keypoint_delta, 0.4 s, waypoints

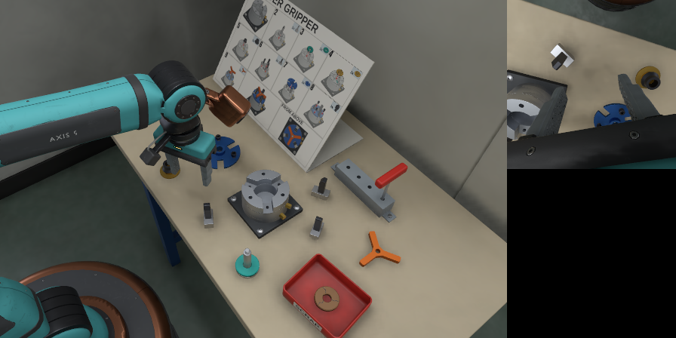R -129 726 556, 1 100 -1, -91 1 42, 65. Camera 840, 0 79 62, 100 0 0

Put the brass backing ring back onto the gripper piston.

R431564594498501501498500501
